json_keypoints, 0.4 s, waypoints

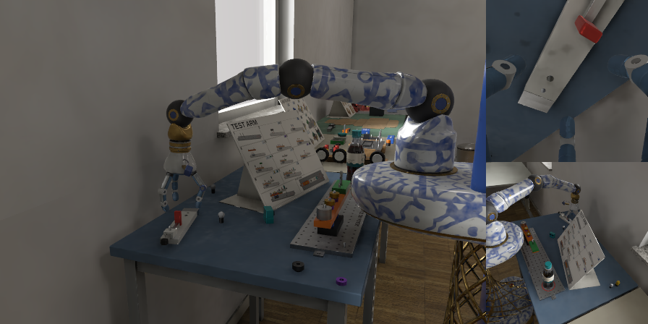R 685 177 64, 5 2 -100, 96 26 5, 86, tips 0 -51 146, 44 26 147, -44 26 147. Base. Camera 82 1120 445, 38 -89 -24, -92 -39 -2
{"arm": {"points": [678.6, 175.0, 183.5, 633.7, 163.2, 60.8, 735.7, 191.2, 66.5], "thumb": [0.0, -51.4, 146.5], "index": [43.8, 25.7, 146.8], "middle": [-43.7, 25.6, 146.8]}, "base": [0.0, 0.0, 0.000]}

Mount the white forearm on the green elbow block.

{"arm": {"points": [680.3, 175.5, 135.7, 635.5, 162.2, 13.2, 737.3, 191.2, 18.7], "thumb": [0.0, -51.7, 146.5], "index": [44.1, 26.2, 146.8], "middle": [-44.1, 25.7, 146.8]}, "base": [0.1, 0.1, 0.000]}
